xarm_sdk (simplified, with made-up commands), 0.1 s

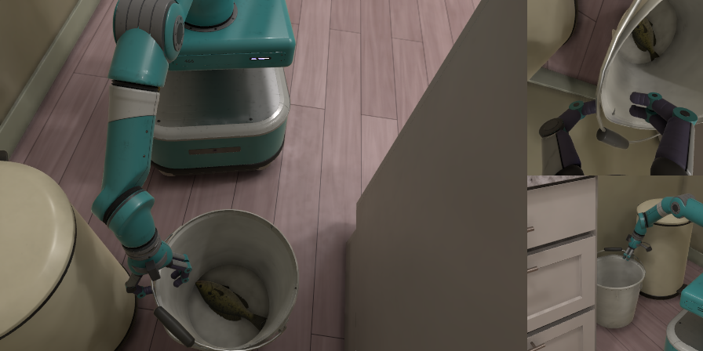R 623 -113 286, 30 12 -95, -30 95 3, 34, tips 0 -25 109, 10 23 109, -10 23 109. Camera 830 1 1027, -50 12 -86, 12 99 7
arm.set_servo_cartesian([623.5, -112.8, 286.4, 178.3, 18.9, -162.9])
arm.set_gripper_position(272)
arm.move_thumb(0.0, -24.9, 108.6)
arm.move_index(9.7, 23.5, 109.1)
arm.move_middle(-9.7, 23.4, 109.4)

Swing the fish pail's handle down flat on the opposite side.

arm.set_servo_cartesian([627.2, -117.2, 258.5, 178.9, 19.3, -163.2])
arm.set_gripper_position(268)
arm.move_thumb(0.0, -23.8, 108.6)
arm.move_index(9.7, 23.5, 109.8)
arm.move_middle(-9.7, 22.7, 109.2)
